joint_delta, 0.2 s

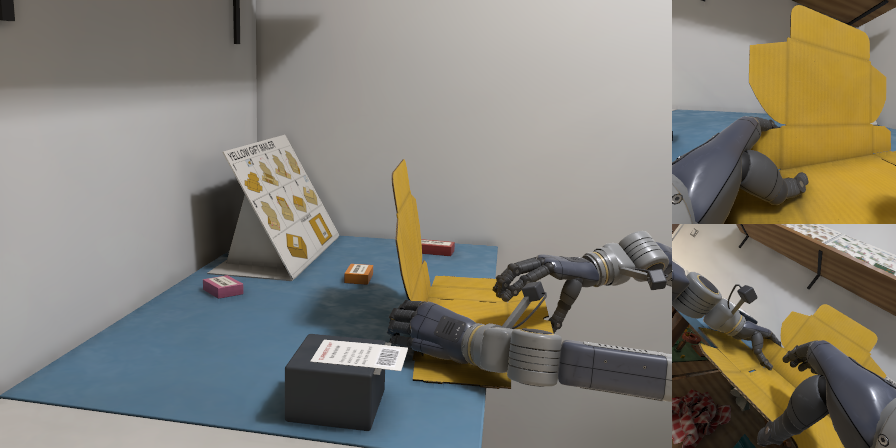R joints 45 19 -87 109 -16 -37 35, 501 36 865, 59 31 -75, 66 34 66, 96, tips 15 -13 122, 21 99 126, 4 100 125, -12 100 122, -28 100 105. L joints 33 34 -42 65 97 -33 -32, 663 109 839, 34 -78 -52, -87 -6 -49, 55, tips 28 -19 123, 23 -92 125, 4 -84 125, -12 -84 122, -27 -83 109. Torso joints 492. Base. Camera 557 1209 1253, 22 -95 -21, -97 -23 1

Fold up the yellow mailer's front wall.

R367578613505541397528487t499509502m500500500r500500500l500500500 L488492507482516501467506t488508501i498506501r500499500l500500500 B500500500
